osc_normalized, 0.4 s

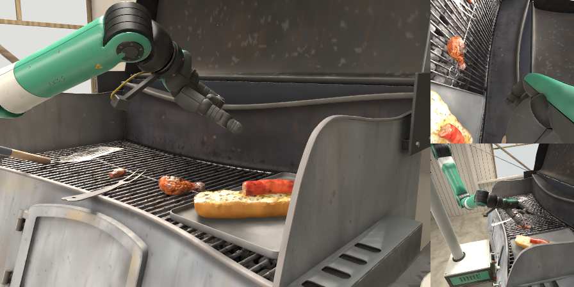R 575 -526 297, 63 -49 -60, 64 77 3, 75, tips 21 -7 153, 21 123 155, 9 54 93. Camera -8 -1042 396, 71 67 -19, 69 -73 0

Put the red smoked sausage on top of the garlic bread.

done
